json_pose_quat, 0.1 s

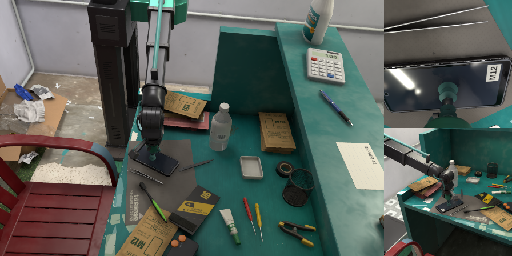R 85 -719 4, 0 0 -100, -95 30 0, 40. Camera 204 -1490 909, 1 72 -69, 100 5 7
{"arm": {"position": [0.085, -0.719, 0.004], "rotation": [0.000, 0.590, -0.807, 0.000], "gripper": 0.040}}

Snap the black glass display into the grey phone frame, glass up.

{"arm": {"position": [0.085, -0.719, 0.005], "rotation": [0.000, 0.590, -0.808, 0.000]}}
